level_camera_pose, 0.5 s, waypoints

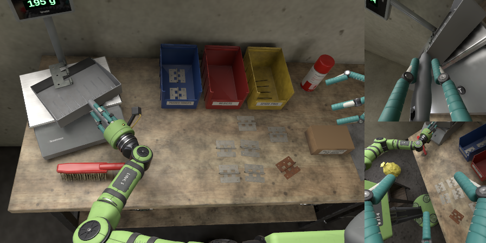R 412 564 393, -80 60 2, -6 -11 99, 102. L -184 879 532, -66 7 75, 67 50 54, 26. Camera 1039, 9 86 50, 99 -11 0
R603641348420560502494489599102 L454720383434507575567550554026

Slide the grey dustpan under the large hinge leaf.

L452719390434506575567550554000
